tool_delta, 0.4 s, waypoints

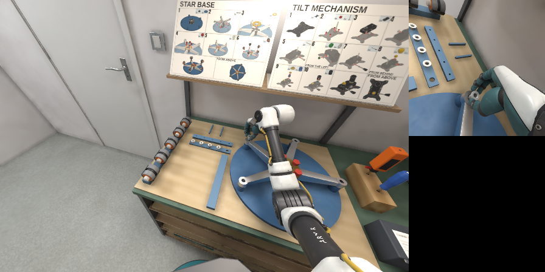R 246 491 547, 0 100 0, -31 0 95, 16, tips 15 31 124, 24 62 125, 6 63 125, -10 42 59, -21 40 54. Base. Head -13 35. Camera 608, 2 67 74, 100 -2 0

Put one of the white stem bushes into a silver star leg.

R500500506500500500484t500512497i499495498m500492497r500501498l500501499 B500500500
